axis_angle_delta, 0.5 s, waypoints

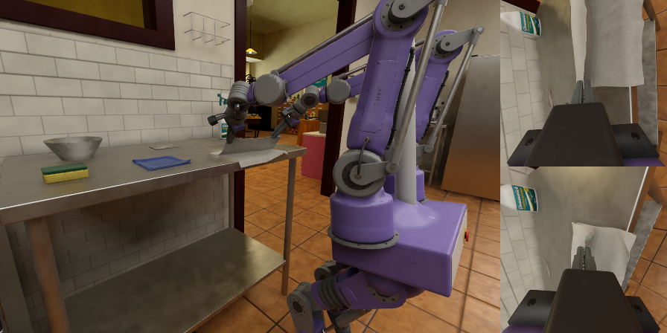R 402 -50 975, 72 1 -69, -69 0 -72, 2. L 418 197 973, 67 -37 -64, -70 -1 -72, 2. Camera -283 774 1102, 69 -68 -25, -70 -71 2

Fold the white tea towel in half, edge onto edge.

right position: -3.0 0.2 -3.0; rotation: 0.00 -1.00 0.00 6.5; gripper: 0.0
left position: -2.8 0.1 -2.9; rotation: 0.01 -1.00 -0.04 6.7; gripper: 0.0
